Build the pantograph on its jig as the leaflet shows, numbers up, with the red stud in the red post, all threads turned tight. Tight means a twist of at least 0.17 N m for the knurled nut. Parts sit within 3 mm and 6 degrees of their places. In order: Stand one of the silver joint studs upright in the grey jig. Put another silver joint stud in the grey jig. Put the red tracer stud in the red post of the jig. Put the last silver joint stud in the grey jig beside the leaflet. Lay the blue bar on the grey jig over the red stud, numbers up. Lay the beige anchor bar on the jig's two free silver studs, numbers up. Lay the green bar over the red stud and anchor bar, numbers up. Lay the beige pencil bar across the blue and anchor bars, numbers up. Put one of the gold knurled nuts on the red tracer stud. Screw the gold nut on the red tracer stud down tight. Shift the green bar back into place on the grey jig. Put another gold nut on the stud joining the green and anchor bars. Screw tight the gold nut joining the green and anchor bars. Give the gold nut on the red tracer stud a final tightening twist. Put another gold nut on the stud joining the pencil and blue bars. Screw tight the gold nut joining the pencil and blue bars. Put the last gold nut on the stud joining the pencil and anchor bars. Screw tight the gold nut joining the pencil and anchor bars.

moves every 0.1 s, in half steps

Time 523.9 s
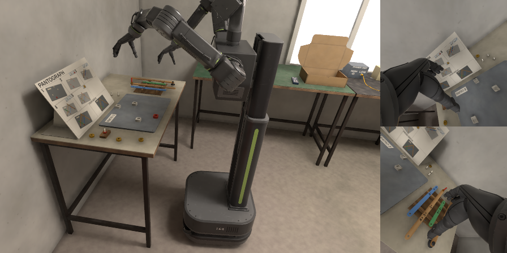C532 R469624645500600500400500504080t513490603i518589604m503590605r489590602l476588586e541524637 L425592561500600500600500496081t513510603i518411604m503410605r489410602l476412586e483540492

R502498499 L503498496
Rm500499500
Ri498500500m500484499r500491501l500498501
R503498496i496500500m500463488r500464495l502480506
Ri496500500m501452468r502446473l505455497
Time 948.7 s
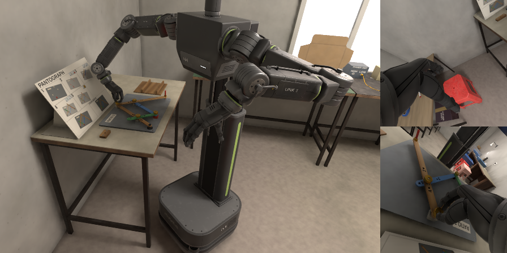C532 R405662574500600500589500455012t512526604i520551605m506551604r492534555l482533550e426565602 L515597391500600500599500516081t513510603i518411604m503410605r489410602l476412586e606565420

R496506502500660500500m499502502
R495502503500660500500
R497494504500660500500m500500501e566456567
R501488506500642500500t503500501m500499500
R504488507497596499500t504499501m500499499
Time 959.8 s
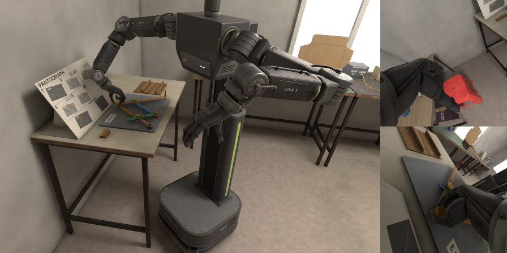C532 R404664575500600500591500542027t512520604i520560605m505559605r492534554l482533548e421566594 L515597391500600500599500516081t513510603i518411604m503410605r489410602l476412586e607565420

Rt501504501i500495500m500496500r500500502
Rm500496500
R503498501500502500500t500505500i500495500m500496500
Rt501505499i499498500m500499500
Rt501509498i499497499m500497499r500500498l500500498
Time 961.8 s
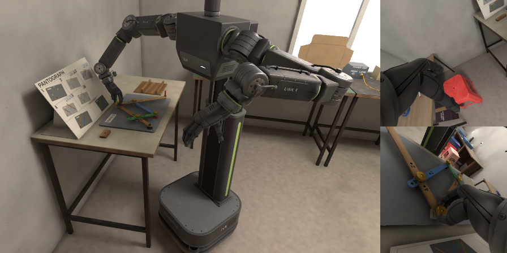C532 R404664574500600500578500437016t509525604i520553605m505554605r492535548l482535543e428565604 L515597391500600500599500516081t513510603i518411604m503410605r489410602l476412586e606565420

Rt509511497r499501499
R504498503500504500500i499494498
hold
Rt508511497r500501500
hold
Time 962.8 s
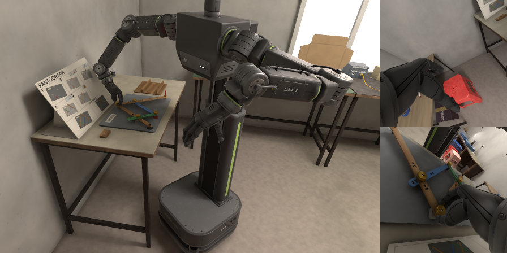C532 R404664574500600500583500444020t509523604i520556605m505555605r492535547l482535542e427565603 L515597391500600500599500516081t513510603i518411604m503410605r489410602l476412586e607565420

Rt501497500i500503500m500503500
Rt502493500i500507500m500508500r500500501l500499501
Ri500506500r500499505l500498504
Rt502496500m501505500l500499503
Rl501499505
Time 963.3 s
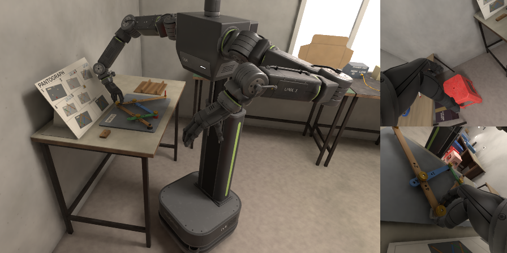C532 R404664575500600500583500445034t511516604i520562605m505563605r492534551l482534545e427565603 L515597391500600500599500516081t513510603i518411604m503410605r489410602l476412586e607565420

R503496501t501498500i499502500m500501500
R503478501500502500500t501493500i499507500m500507500r500500502l500499503
R502454499500508500500t501492500i500508500
R500420491500526500500t500494500i500506500m500506500r500500502l500500501
R499392478500542500500t500497500r500500502l501500501
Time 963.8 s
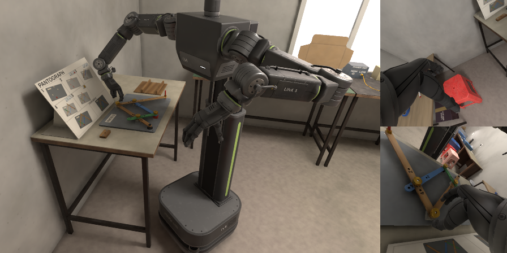C532 R404656574499600500579500438049t513509604i520570605m505570605r492534554l482533549e430562607 L515597391500600500599500516081t513510603i518411604m503410605r489410602l476412586e607565420

R491388441500546500500
R483398402500542500500l500500501
R477412371499534498500
R474422357497530499500
R474428361497526499500
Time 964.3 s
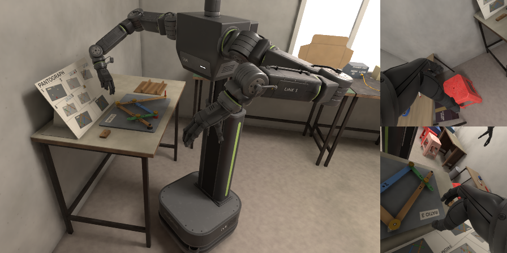C532 R400637552500600501559501419050t513508604i520571605m505571605r492534555l482533550e434557611 L515597391500600500599500516081t513510603i518411604m503410605r489410602l476412586e606565420

R478434373497524499500
R484446399498520501500
R489460426498514501500
R494476455498510501500
hold
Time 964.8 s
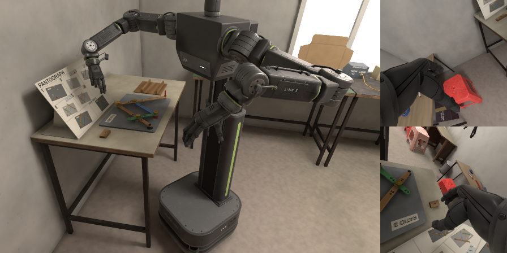C532 R397628535500600500549500413050t513508604i520571605m505571605r492534555l482533550e428558606 L515597391500600500599500516081t513510603i518411604m503410605r489410602l476412586e607565420

hold
hold
hold
hold
hold
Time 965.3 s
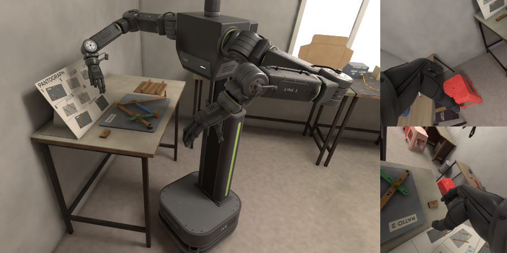C532 R397628534500600500549500413050t513508604i520571605m505571605r492534555l482533550e428558606 L515597391500600500599500516081t513510603i518411604m503410605r489410602l476412586e607565420

hold
hold
hold
hold
hold
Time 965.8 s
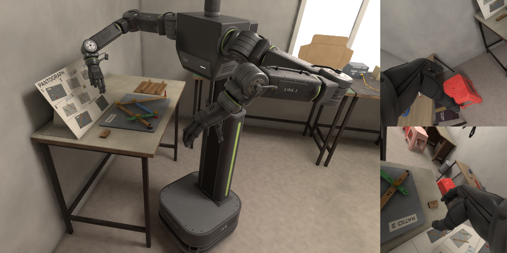C532 R397628534500600500549500413050t513508604i520571605m505571605r492534555l482533550e428558606 L515597391500600500599500516081t513510603i518411604m503410605r489410602l476412586e607565420

done
